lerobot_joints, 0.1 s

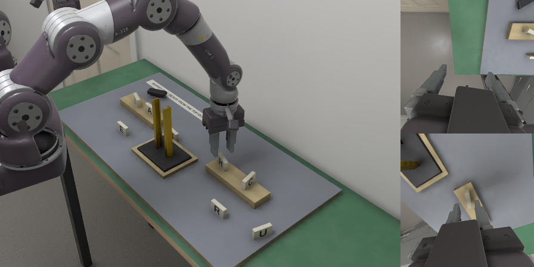R joints -1 50 14 82 -1 35 -82, 519 -185 101, -1 -1 -100, 99 -12 -1, 35. L joints 43 17 21 107 0 35 -43, 322 433 218, 0 0 -100, 0 -100 0, 94. Torso joints 847. Base. Camera -10 -1009 871, 40 70 -59, 87 -49 0
{"right_j1.pos": -0.5, "right_j2.pos": 49.9, "right_j3.pos": 14.4, "right_j4.pos": 81.7, "right_j5.pos": -0.5, "right_j6.pos": 34.6, "right_j7.pos": -82.0, "right_grip.pos": 37, "left_j1.pos": 43.1, "left_j2.pos": 17.5, "left_j3.pos": 20.9, "left_j4.pos": 106.7, "left_j5.pos": 0.0, "left_j6.pos": 34.9, "left_j7.pos": -43.1, "left_grip.pos": 100, "t1.pos": 847.0, "forward.pos": 0.0, "left.pos": 0.0, "turn_left.pos": 0.0}

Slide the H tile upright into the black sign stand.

{"right_j1.pos": -0.2, "right_j2.pos": 50.9, "right_j3.pos": 14.5, "right_j4.pos": 81.0, "right_j5.pos": 0.2, "right_j6.pos": 34.0, "right_j7.pos": -82.4, "right_grip.pos": 37, "left_j1.pos": 43.1, "left_j2.pos": 17.5, "left_j3.pos": 20.9, "left_j4.pos": 106.7, "left_j5.pos": 0.0, "left_j6.pos": 35.0, "left_j7.pos": -43.1, "left_grip.pos": 100, "t1.pos": 847.0, "forward.pos": -0.1, "left.pos": 0.0, "turn_left.pos": 0.0}
